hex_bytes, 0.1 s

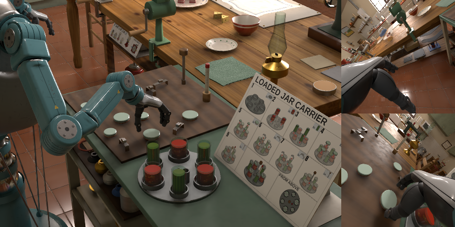R -77 975 1534, 0 100 0, 89 0 46, 72, tips 15 3 124, 21 90 125, 4 90 125. L -548 898 2104, 0 100 0, -55 0 -83, 96, tips 15 12 123, 21 -106 124, 4 -106 125. Base. Camera 1036, -1 52 85, 100 1 0

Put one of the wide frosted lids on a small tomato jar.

7FC80D81B8008008003FC800800800800800800800800800800800800800800800000800800800800800800800800800800800800
